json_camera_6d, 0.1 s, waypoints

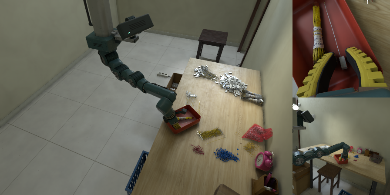R 195 172 1095, 43 55 72, 26 69 -68, 22. Base. Camera 919, -2 -70 -71
{"arm": {"position": [0.195, 0.172, 1.095], "rotation": [0.864, -0.479, -0.155, 0.257, 0.686, -0.681], "gripper": 0.022}, "base": [0.000, 0.000, 0.000]}

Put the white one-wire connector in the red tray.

{"arm": {"position": [0.196, 0.171, 1.094], "rotation": [0.861, -0.482, -0.161, 0.254, 0.682, -0.686], "gripper": 0.021}, "base": [0.000, -0.001, 0.000]}
